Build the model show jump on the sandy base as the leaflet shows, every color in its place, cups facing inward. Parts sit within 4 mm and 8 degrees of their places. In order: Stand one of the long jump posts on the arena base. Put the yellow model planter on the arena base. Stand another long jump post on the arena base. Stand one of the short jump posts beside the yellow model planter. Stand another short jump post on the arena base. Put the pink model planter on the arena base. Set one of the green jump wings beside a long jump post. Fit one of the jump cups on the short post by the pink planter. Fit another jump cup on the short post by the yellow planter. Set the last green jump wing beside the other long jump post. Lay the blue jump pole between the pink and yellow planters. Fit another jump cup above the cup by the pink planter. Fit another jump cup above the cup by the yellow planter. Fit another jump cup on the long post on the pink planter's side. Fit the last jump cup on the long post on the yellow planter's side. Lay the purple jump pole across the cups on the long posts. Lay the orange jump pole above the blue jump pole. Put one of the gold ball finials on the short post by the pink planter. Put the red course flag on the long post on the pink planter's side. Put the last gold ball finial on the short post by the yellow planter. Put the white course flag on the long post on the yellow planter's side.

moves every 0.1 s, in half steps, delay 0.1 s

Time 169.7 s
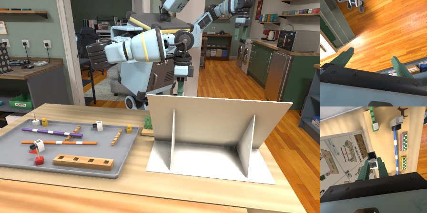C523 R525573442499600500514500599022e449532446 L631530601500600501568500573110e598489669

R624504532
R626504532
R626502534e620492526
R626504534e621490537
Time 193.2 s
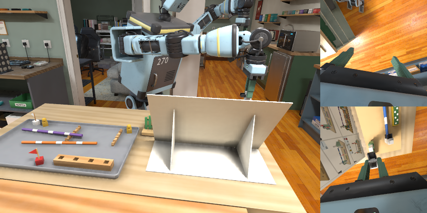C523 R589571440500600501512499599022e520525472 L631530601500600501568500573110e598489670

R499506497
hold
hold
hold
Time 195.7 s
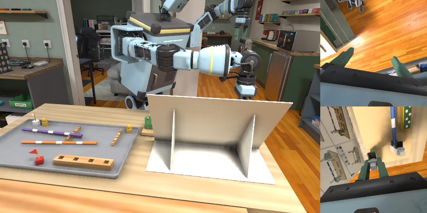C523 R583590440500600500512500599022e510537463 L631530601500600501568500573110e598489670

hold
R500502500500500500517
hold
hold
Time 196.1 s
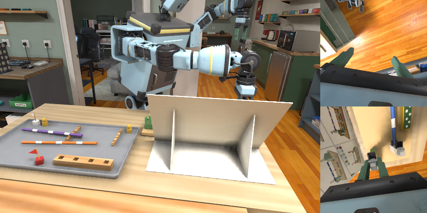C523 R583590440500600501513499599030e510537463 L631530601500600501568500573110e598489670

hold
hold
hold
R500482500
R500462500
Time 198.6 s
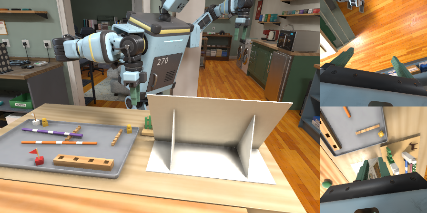C523 R474579437502600500518500598028e405530465 L631530601500600500568500573110e598489670

R374538493e428484588
R373538495500502500500e439482587
R370538496500502500500e448484586
R371538501500502500500e459488579
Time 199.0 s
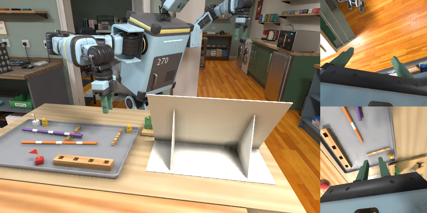C523 R447587435503600500520500598028e389526484 L631530601500600501568500573110e598489670

R372536503500504500500e466490575
R371538507e472492571
R373538514e478496566
R373536518e481498563
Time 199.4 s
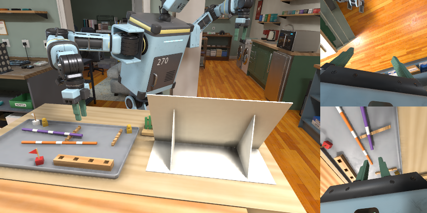C523 R419595436503600500521499598028e381524500 L631530601500600500568500573110e598489669

R375538525500502500500e485502558
R377538532e488506555
R391538535e490508547
R414536530
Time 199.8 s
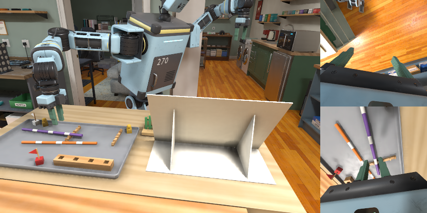C523 R393603442504600500523499597028e377525513 L631530601500600501568500573110e598489670

R445536519
R476538509
R493528502
R498514499500502500500
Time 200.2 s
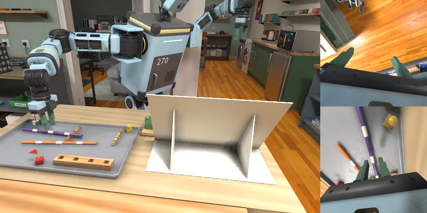C523 R383611445504600500522499597028e376527517 L631530601500600501568500573110e598489670

R500504500
hold
hold
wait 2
R502508494500498500500
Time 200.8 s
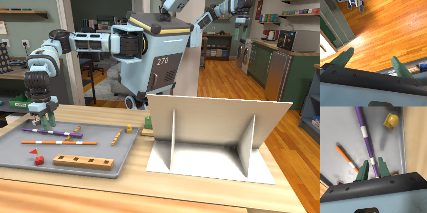C523 R383612445504600500523499597028e376528517 L631530601500600501568500573110e598489670

R503518491
R504522493
R503520499
R500514500
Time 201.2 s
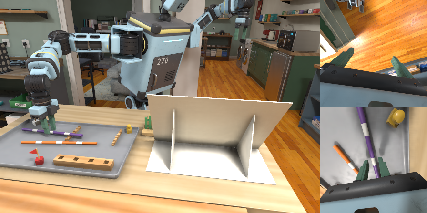C523 R383616444504600500522499597028e377529515 L631530601500600501568500573110e598489670

R500508500
hold
hold
R500500500500500500472
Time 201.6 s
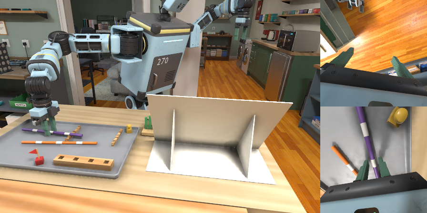C523 R383617444504600500522499597028e377530514 L631530601500600501568500573110e598489670

hold
hold
hold
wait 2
R500482500
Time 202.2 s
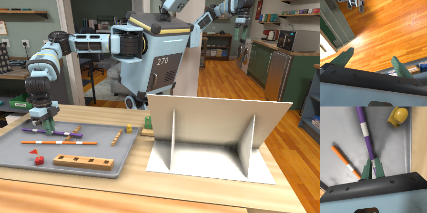C523 R383617444504600500522499597011e377530514 L631530601500600501568500573110e598489670

R504464499
R520456496e499490508
R543454491
R573452485
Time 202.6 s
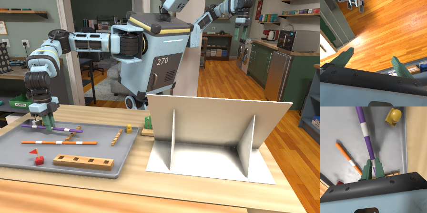C523 R385611444504600500522499597011e377528515 L631530601500600501568500573110e598489669

R598450478500498500500
R611450478e508488465
R618448481501498498500e510496459
R618448483501498498500e512498451
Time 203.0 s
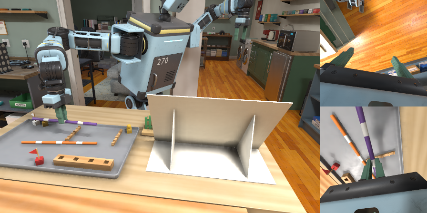C523 R404600440503600499522500598011e378524510 L631530601500600501568500573110e598489669

R619448485e517500444
R618448487500498500500e521502437
R620450490500496500500e526506431
R619450492e532510424
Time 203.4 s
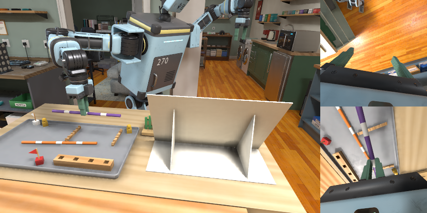C523 R426590438504600500521500598011e382524499 L631530601500600501568500573110e598489669

R620452494501498498500
R623458497501496498500
R627468499
R628478501500498500500
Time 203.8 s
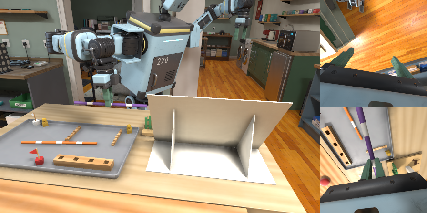C523 R455579436504600500518500598011e390526481 L631530601500600501568500573110e598489669

R629484506500498500500
R628486508501496498500
R630486510
R628488514500498500500
